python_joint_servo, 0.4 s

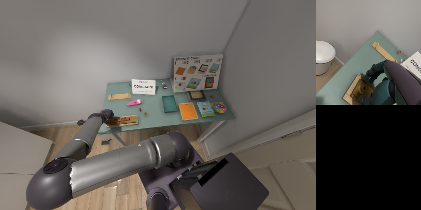R joints -79 66 -56 106 57 17 19, 504 232 55, -1 0 -100, 94 -33 -1, 34, tips 15 22 125, 24 71 125, 6 71 125, -10 41 66, -22 39 60. Torso joints 717. Base. Head -32 56. Camera 1 119 790, 47 -30 -83, -53 -85 0
arm.servo_j([-1.380, 1.149, -0.974, 1.842, 1.003, 0.299, 0.328])
arm.gripper.move(0.034)
arm.move_thumb(0.015, 0.022, 0.125)
arm.move_index(0.024, 0.071, 0.125)
arm.move_middle(0.006, 0.071, 0.125)
arm.move_ring(-0.010, 0.041, 0.066)
arm.move_little(-0.022, 0.039, 0.060)
torso.move(0.717)
base.move(0.000, 0.000, 0.000)
head.move(-0.563, 0.976)

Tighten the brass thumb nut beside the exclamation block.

arm.servo_j([-0.820, 0.799, -0.317, 1.940, 0.739, -0.164, -0.172])
arm.move_middle(0.006, 0.072, 0.125)
arm.move_ring(-0.010, 0.040, 0.065)
arm.move_little(-0.021, 0.039, 0.060)
